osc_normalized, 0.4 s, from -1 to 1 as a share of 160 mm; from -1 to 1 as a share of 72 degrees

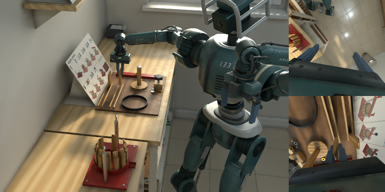R 137 -700 116, 2 -1 -100, 70 -71 3, 13. L 334 318 479, 0 0 -100, 0 100 0, 110. Base. Camera 1185 964 1158, -51 -69 -52, -81 59 1

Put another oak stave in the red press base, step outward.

[0.382, 0.399, 0.117, 0.002, -0.001, -0.118, 1.00, 0.000, 0.000, 0.000, 0.000, 0.000, 0.000, -1.00, 0.000, 0.000, 0.000]
